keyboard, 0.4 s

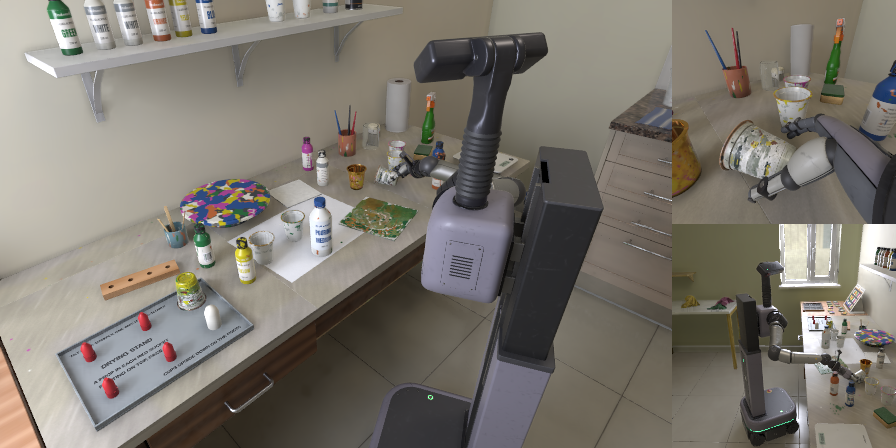R 200 742 1444, -72 64 26, 34 0 94, 80, tips 13 -7 104, 20 84 105, 5 86 105, -8 34 55. Base. Camera 784, -1 55 83, 100 2 0

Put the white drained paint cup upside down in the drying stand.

> f6 w2 q2 x8 thumb 0 2 0 index 0 1 0 middle 0 -1 0 ring -1 0 1
